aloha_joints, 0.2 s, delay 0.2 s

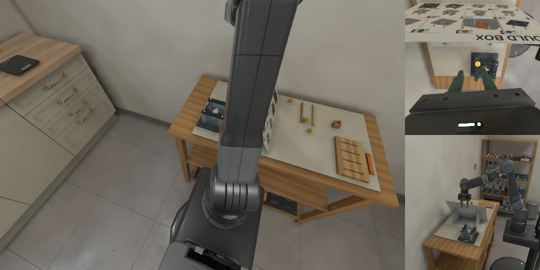R joints -18 30 80 0 70 102, 548 90 285, 0 1 -100, -99 -11 0, 41. Torso joints 498. Base. Camera -102 26 728, 53 20 -82, 35 -94 0
[-0.310, 0.515, 1.398, 0.005, 1.224, 1.773, 0.38, 0.498, 0.000, 0.000, 0.000]

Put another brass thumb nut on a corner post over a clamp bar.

[-0.131, 0.595, 1.149, 0.000, 1.395, 1.326, 0.38, 0.498, 0.000, 0.000, 0.000]
